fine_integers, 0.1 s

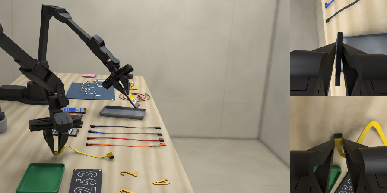R 270 -220 24, 4 0 -100, 90 42 4, 13. L 473 264 100, 49 -55 -68, -75 13 -65, 6. Camera 478 -1294 468, 5 97 -23, 100 -3 6
27003,-22045,2371,16679,26224,367,1299,47270,26444,10048,-16009,22916,-12134,632

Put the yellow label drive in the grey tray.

26862,-22040,1708,16695,26200,379,298,48022,27009,7892,-16089,22930,-12088,0
